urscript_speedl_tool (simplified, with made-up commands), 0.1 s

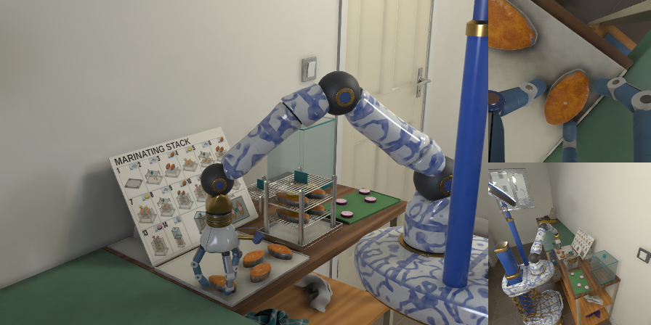R -62 676 1205, 1 100 0, -61 1 -79, 62, tips 0 -39 147, 34 19 147, -34 20 146. Base. Camera 704, 0 30 95, 100 1 0

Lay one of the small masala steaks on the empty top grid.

speedl(in_tool([0.000, 0.000, 0.000, 0.00, 0.00, 0.00]), a=5)
rq_move(153)
set_thumb([0.000, 0.049, 0.000])
set_index([-0.041, -0.020, 0.001])
set_middle([0.040, -0.021, 0.001])
set_base([0.000, 0.000, 0.00])
